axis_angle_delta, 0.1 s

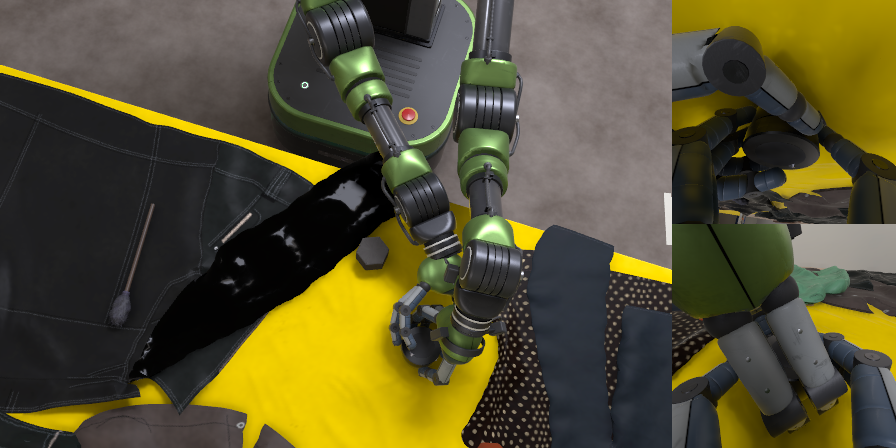R 820 315 40, 97 3 -23, 7 -99 15, 52, tips 0 -33 145, 12 26 146, -12 46 147. L 823 311 19, 11 -37 -92, 91 41 -6, 52, tips 0 35 145, 12 -34 146, -12 -34 146. Camera 1182 262 1398, -35 -10 -93, -31 95 1

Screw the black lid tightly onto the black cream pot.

right position: 0.0 -0.1 -0.1; rotation: -0.02 0.02 1.00 3.5; gripper: 5.9; thumb: 0.0 -0.4 0.0; index: 0.0 0.5 0.0; middle: 0.0 0.4 0.0
left position: 0.0 0.0 -0.2; rotation: -0.07 -0.39 0.92 0.1; gripper: 3.8; thumb: 0.0 -2.2 -0.5; index: 0.0 1.8 -0.4; middle: 0.0 1.9 -0.4
